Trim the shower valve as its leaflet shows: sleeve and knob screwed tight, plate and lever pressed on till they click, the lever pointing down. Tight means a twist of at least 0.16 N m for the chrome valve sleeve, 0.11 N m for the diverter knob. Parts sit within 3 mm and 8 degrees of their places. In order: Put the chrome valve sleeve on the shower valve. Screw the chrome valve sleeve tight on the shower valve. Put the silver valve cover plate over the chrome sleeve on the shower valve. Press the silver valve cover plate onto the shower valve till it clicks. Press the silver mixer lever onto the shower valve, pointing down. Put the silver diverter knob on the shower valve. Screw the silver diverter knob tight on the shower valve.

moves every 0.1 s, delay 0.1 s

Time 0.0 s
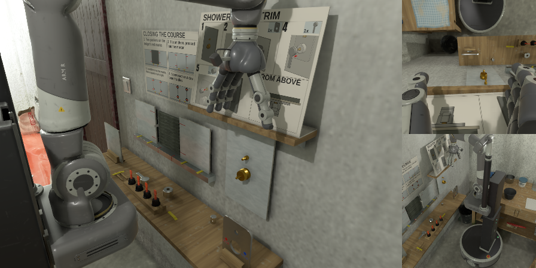C522 R527552422500600500442500581152t500408676i530590678m500590678r470590678e433482392

hold
B500500496
B500500487
B500500473
R501500499 B500500460
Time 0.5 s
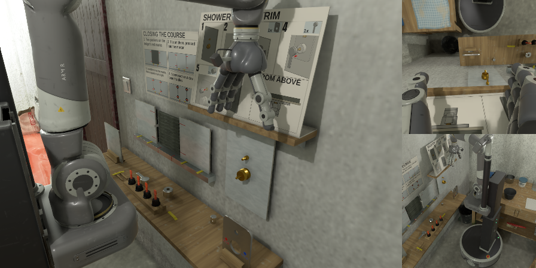C522 R528551419500600500444500583152t500408676i530590678m500590678r470590678e433482392

B500500449
R500500499 B500500440
B500500433
R500500499 B500500429
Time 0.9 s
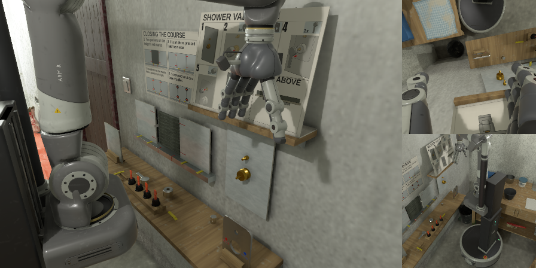C522 R532552400500600500458500591152t500408676i530590678m500590678r470590678e434482390

B500500426
B500500427
B500500430
B500500436
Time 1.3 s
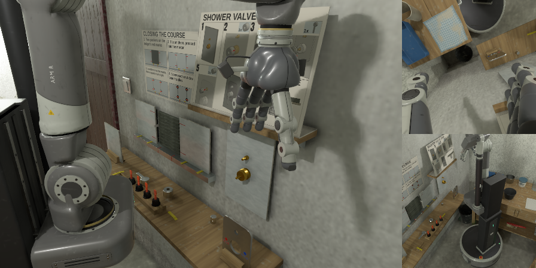C522 R533552374500600500479500598152t500408676i530590678m500590678r470590678e435482386

B500500444
B500500454
B500500465
R500500501 B500500478
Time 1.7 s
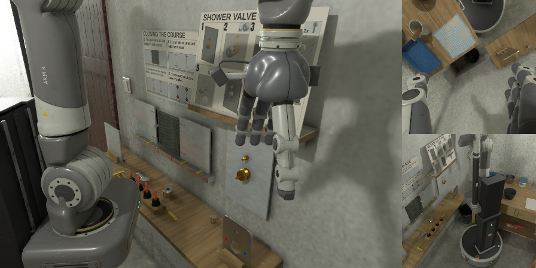C522 R530552355500600500495500600152t500408676i530590678m500590678r470590678e435482383

hold
R500500502 B494500499
B484500500
B473500499
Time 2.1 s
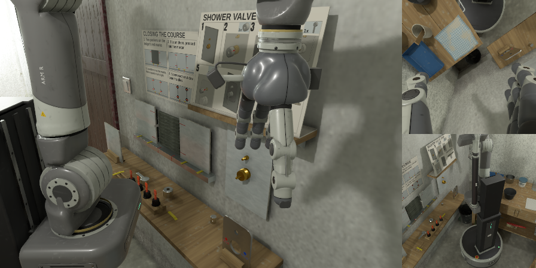C522 R528552353500600500498500600152t500408676i530590678m500590678r470590678e434482382

R497498499 B463500498
B453500496
B446500496
B441500495
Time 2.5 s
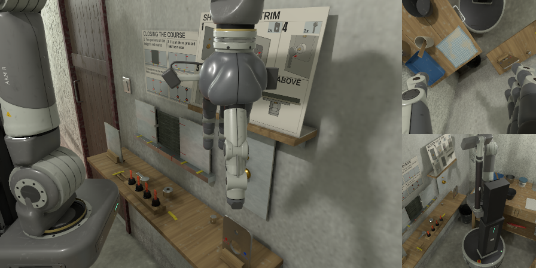C522 R510552352500600500499500600152t500408676i530590678m500590678r470590678e418482382

B437500495
B435500495
B435500495
B438501494
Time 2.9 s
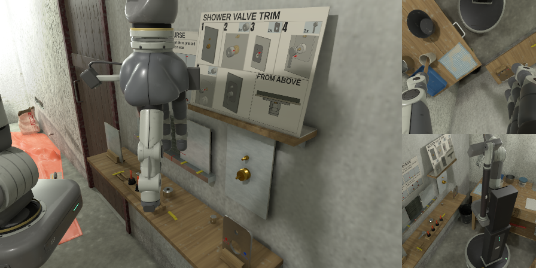C522 R481551350500600500500500600152t500408676i530590678m500590678r470590678e391482381

B442501495
B449500498
B456500499
B465500497
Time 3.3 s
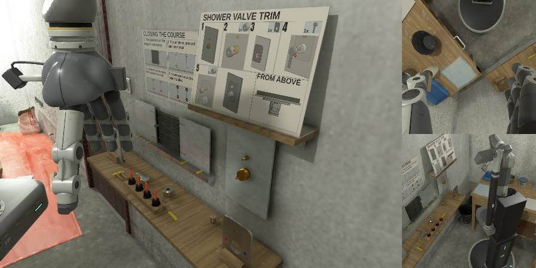C522 R456551349500600500502500600152t500408676i530590678m500590678r470590678e365482381

B476500498
B488500499
hold
hold
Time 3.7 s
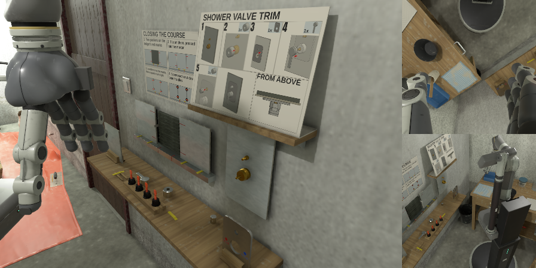C522 R446551348500600500502500600152t500408676i530590678m500590678r470590678e354482382

hold
hold
hold
hold
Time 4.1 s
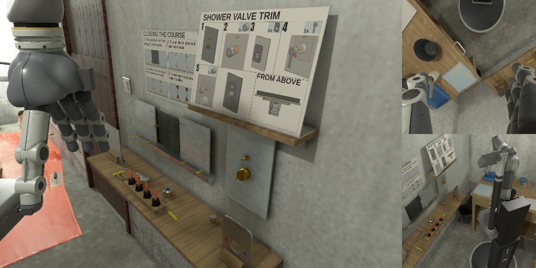C522 R447551348500600500502500600152t500408676i530590678m500590678r470590678e354482382

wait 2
Ri500502499r500502499
Ri500511495r500511495
Ri500517491r500517491
Ri500523487r500523487
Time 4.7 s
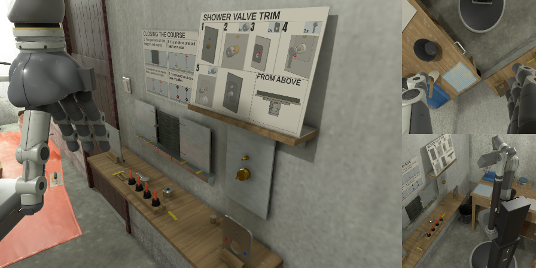C522 R447551348500600500502500600152t500408676i530593677m500590678r470593677e354482382

Ri500521487r500521487
Ri500518487r500518487
Ri500511491r500511491
hold
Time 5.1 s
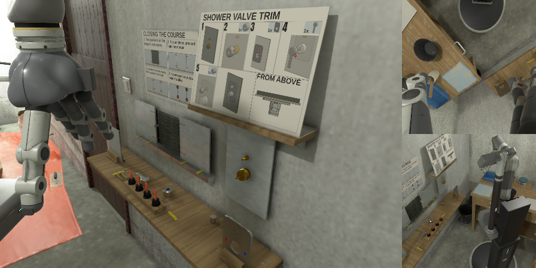C522 R447551348500600500502500600152t500407676i530619662m500590678r470619662e354482382

hold
R502503505500499500500t500509500m500492500
R504507512500498500500t500512500m500488500
R507513523501496499500t500511500m500489500
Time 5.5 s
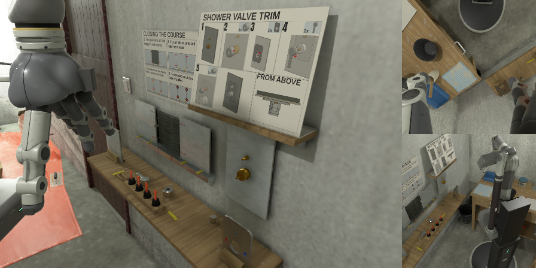C522 R447552349500600500502500600152t500409676i530625657m500588679r470625657e354482382

R509519534501495498500t500509499m500490499
R512524543501493498500t500508499m500489499
R514527550501492498500t500507500m500489500
R516529553502492498500t500507500m500488500
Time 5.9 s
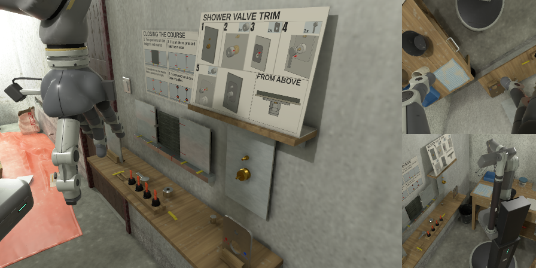C522 R451560363502600501494499600126t500423676i530625657m500572678r470625657e354482382

R515530553502491498500t500507500m500488500
R515530553502491497500t500507500m500488500
R515530553502491497500t500508499m500488500
R516529553502491497500t500508499m500488500
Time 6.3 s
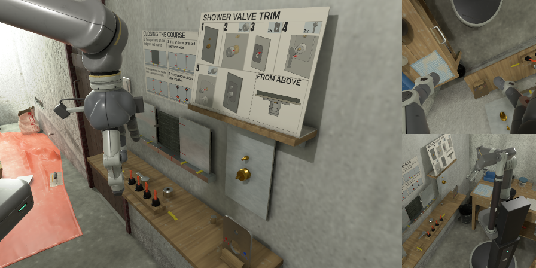C522 R458573387504600503481497598104t500430676i530625657m500558678r470625657e359482384

R516529553502492496500t500509500m500490500
R515530553502492496500t500509500m500495500
R514530553502491497500t500510500m500497500
R511531553502492497500t500510500
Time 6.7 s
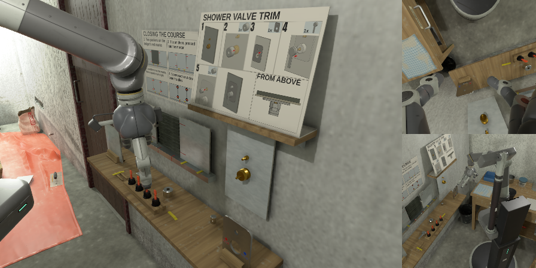C522 R465587410507600506469497595084t500439676i530625657m500546678r470625657e369484387

R507533553502493497500t500510500
R502533552501494497500t500501500m500496500
R499534552501494497500t500507500i500495504m500485498r500495504
R497535552501495497500t500501500i500501500m500499500r500501500
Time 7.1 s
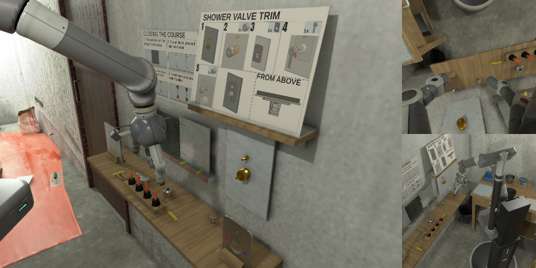C522 R468601434509599508458497591072t500449676i530625657m500545678r470625657e382487393

R496536552501495497500t500509499i500497502m500492499r500497502
R496536553502495498500t500502500i500503498m500508501r500503498
R496536552502495498500
R496536552501495497500
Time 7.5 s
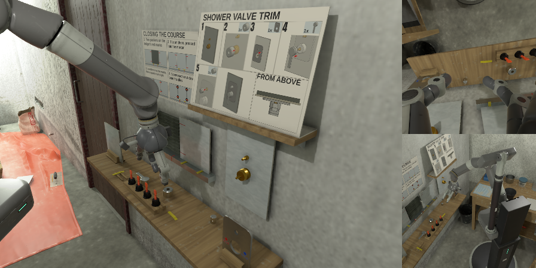C522 R466617457511599509452497587060t500454676i530623658m500538677r470623658e393493402

R495536552501495497500
R496535552501495498500
R497535552501495498500
R496536552501496498500e512529540
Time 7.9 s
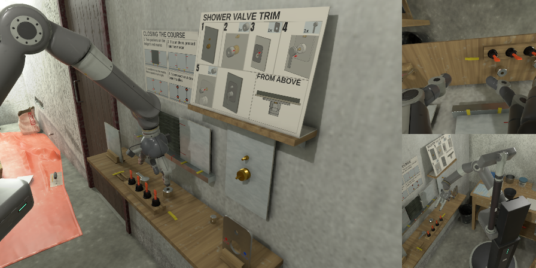C522 R464633480512599510445498584068t500453676i530624658m500544678r470624658e402503416

R496536552501495497500
R496536552501495497500
R497536551501495497500
R498537547501496498500
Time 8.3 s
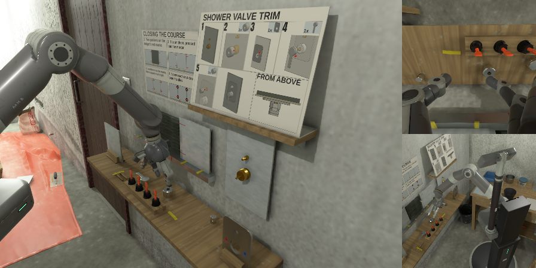C522 R462649503514598511440499580068t500453676i530624658m500544678r470624658e407517434

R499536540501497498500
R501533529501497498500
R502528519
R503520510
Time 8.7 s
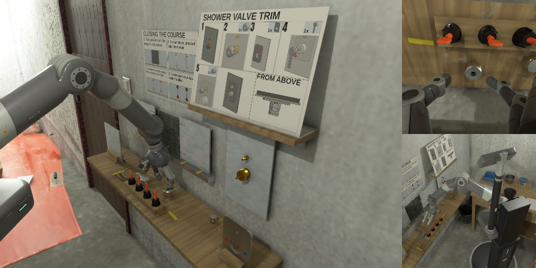C522 R461665521515598512436500576068t500453676i530624658m500544678r470624658e410534448

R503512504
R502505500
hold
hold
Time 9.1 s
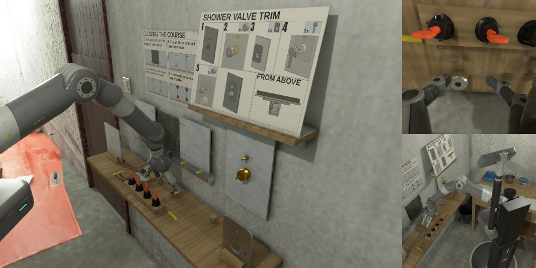C522 R461671523515598513435500576068t500453676i530624658m500544678r470624658e411539450

R500500500
R501500500501499499500
R504497499502498498500
R508494496504496497500
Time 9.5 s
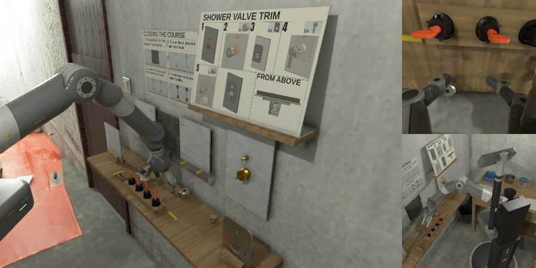C522 R462671523516598514435500576068t500453676i530624658m500544678r470624658e411539450

R515492494508492495500
R521493492511489492500
R523499490512488490500
R522507491511488490500
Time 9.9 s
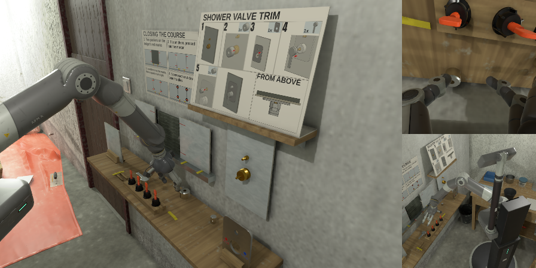C522 R468668521522594526427498568068t500453676i530624658m500544678r470624658e414534444

R517510494508490492500
R511508496505494494500
R504504498503497497500
hold
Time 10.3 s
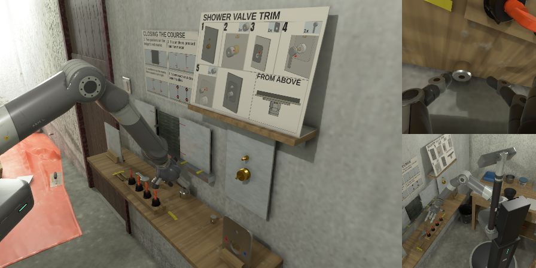C522 R476671519528587540418500557068t500453676i530624658m500544678r470624658e420535439

hold
hold
R504500499
R508500498500501500500
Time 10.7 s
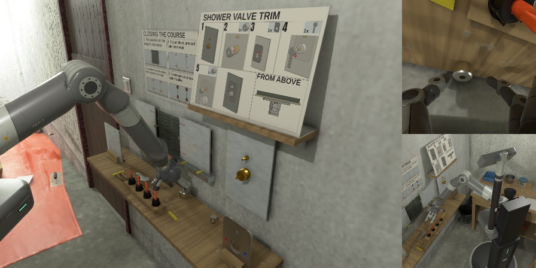C522 R476671519528586542417500556068t500453676i530624658m500544678r470624658e420536438

R510500497
R508500497
R505501498
hold
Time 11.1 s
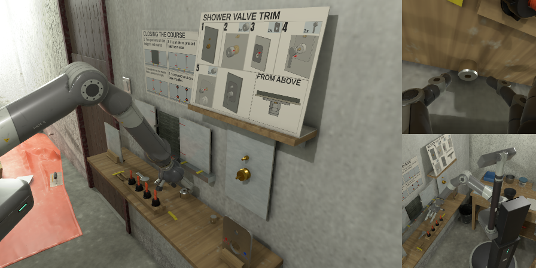C522 R480671518528586542418500557068t500453676i530624658m500544678r470624658e422537436

hold
hold
R501503502
R502507504
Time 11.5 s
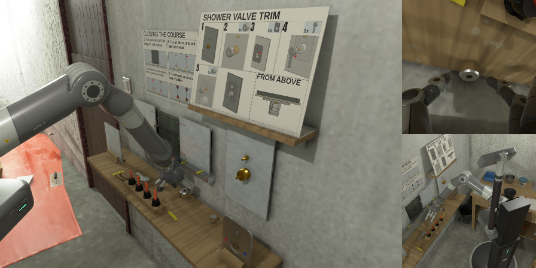C522 R480672518528586542418500557068t500453676i530624658m500544678r470624658e423537436

R503513507
R505516508
R505514507
R503509505500500500500
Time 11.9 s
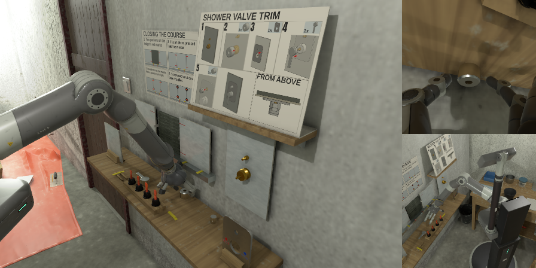C522 R482678521528587541418500557068t500453676i530624658m500544678r470624658e424543438

R501504502
hold
hold
Rt500504500m500496500
Rt500505500m500495500
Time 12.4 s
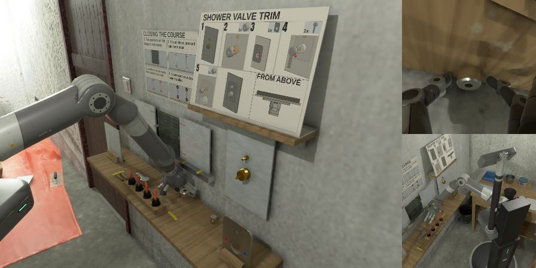C522 R483679522528587541418500557068t500453676i530624658m500544678r470624658e425546439

Rt500505500m500495500
Rt500505500m500495500
Rt500505500m500495500
Rt500505500m500495500
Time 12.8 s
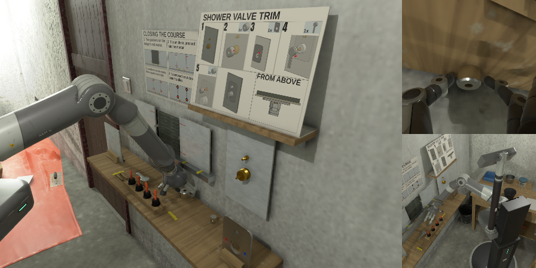C522 R483679522528587541418500557057t500458676i530624658m500539678r470624658e425546439

Rt500505500m500495500
Rt500505500m500495500
Rt500505500m500495500
Rt500506500m500495500
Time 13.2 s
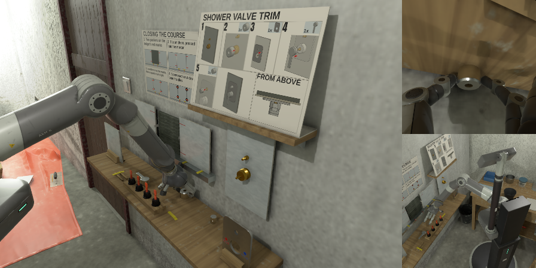C522 R482679522528587541418500557046t500464676i530624658m500533678r470624658e425546439

Rt500501500m500498500
Rt500508498i500499501m500487496r500499501
Rt500516495i500495504m500475491r500495504
Rt500522493i500491507m500467487r500491507
R499499499i500492507r500492507
R498494497t500522493i500492506m500468488r500492506
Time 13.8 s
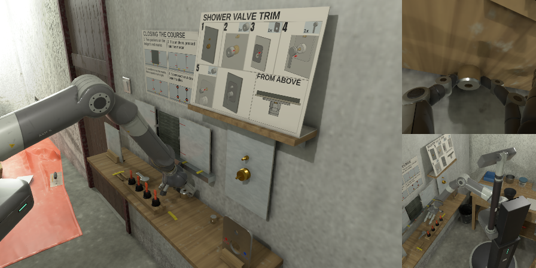C522 R483680522528587541418500557041t500467676i530619662m500530678r470619662e425546439

R496487494i500492506r500492506
R492476489t500521493i500492505r500492505
R488466484i500492505r500492505
R485456478
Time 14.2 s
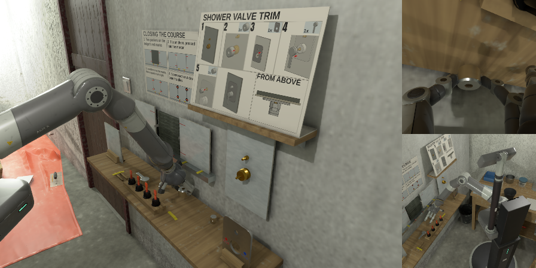C522 R480674519528586541418500557040t500467676i530610669m500531678r470609669e423540437

R484451474499499499500i500493504r500493504
R487453471498497496500
R491459469496493492500
R499467464492489487500i500497501r500497501
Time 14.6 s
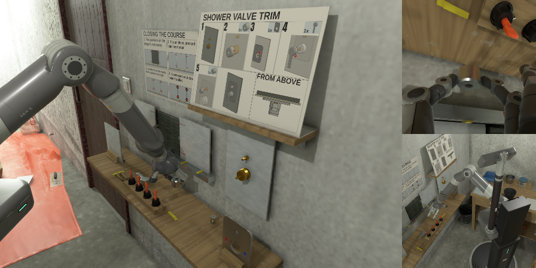C522 R474654508531586541416503555040t500467675i530602673m500531678r470602674e415520428

R506475461489485482500
R509483463487484481500i500497501r500497501
R511487465486485481500i500496502r500496501e461490524
R513488465485485481500e463495525
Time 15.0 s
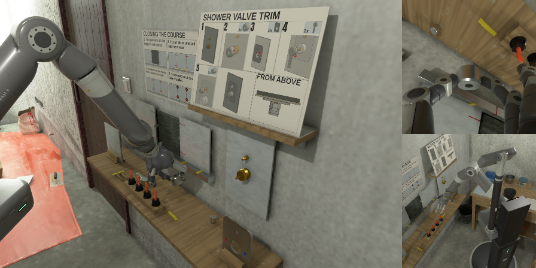C522 R476643492543582537411531534040t500467675i530598675m500531678r470598675e399507430

R514488464484486480500e463501528
R513488464484487480500e463506531
R515487462482486480500e463512536
R516486460479486479500e463519540
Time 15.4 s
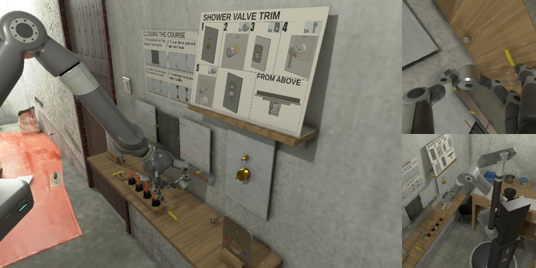C522 R482638476558576531420560505040t500467675i530595677m500531678r470595676e384507440

R517486459477486479500
R518486460477486480500
R519486466478483482500
R521487472478481485500
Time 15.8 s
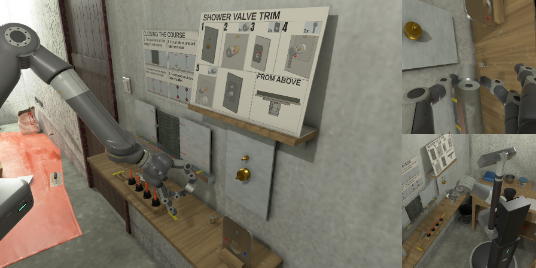C522 R489632459573565523443575466040t500467675i530595677m500531678r470595676e372516455

R523489479479478487500
R525490485481475489500
R525491489482473490500
R526490490482472489500
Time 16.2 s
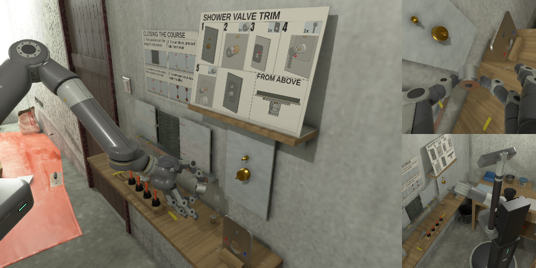C522 R499626450576558530477567430040t500467675i530595677m500531678r470595676e376526462

R525491491483471488500
R525491491484472487500
R526490490484473485500
R526490492485473484500e537528494
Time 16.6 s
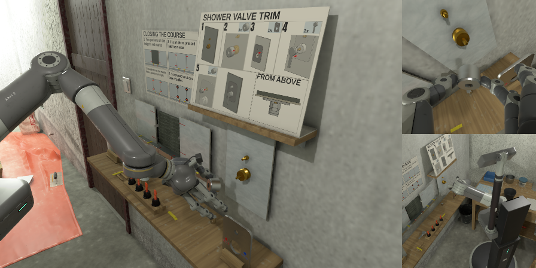C522 R511622446570555546522545413040t500467675i530595677m500531678r470595676e391534461

R526492496488477486500e532538499
R526494501491482488500e525542502
R522496506494488491500e517535502
R518497508497494495500e510526502
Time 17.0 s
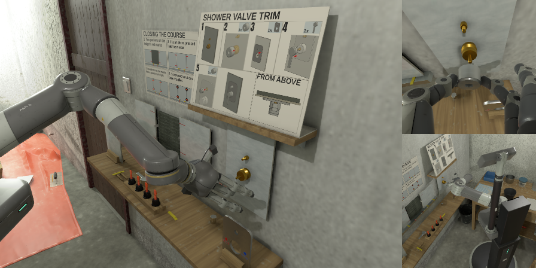C522 R522619445562551559559519421040t500467675i530595677m500531678r470595676e405550460

R513498508500497497500e505517502
R508499506
R504499503
hold
